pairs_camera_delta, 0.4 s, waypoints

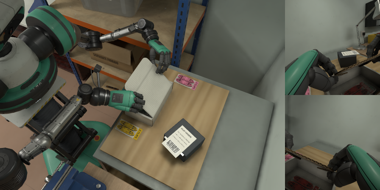R -10 19 874, 56 17 81, 82 2 -57, 3, tips 13 33 123, 21 50 124, 3 52 125, -13 50 122, -28 50 110. L 65 -106 952, -6 97 21, -70 -20 69, 2, tips 14 -34 123, 20 -50 123, 4 -53 125, -13 -52 122, -28 -52 109. Base. Camera 888, -3 -55 -83

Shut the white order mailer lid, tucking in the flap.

R: position x=+0 y=+3 z=+3 rotation rx=+0.4 ry=-0.7 rz=+0.5 grip=+6 thumb thumb_x=+0 thumb_y=-3 thumb_z=+0 index index_x=+0 index_y=+3 index_z=+0 middle middle_x=+0 middle_y=+4 middle_z=+0 ring ring_x=+0 ring_y=+3 ring_z=+0 little little_x=+0 little_y=+3 little_z=+0 | L: position x=+1 y=+3 z=+2 rotation rx=+0.2 ry=-0.7 rz=+0.5 grip=-2 thumb thumb_x=-1 thumb_y=-21 thumb_z=-9 index index_x=+0 index_y=+3 index_z=-1 middle middle_x=+1 middle_y=+8 middle_z=-4 ring ring_x=+1 ring_y=+6 ring_z=-3 little little_x=+0 little_y=+0 little_z=+0 | base forward=+0 left=+0 turn_left=+0.0
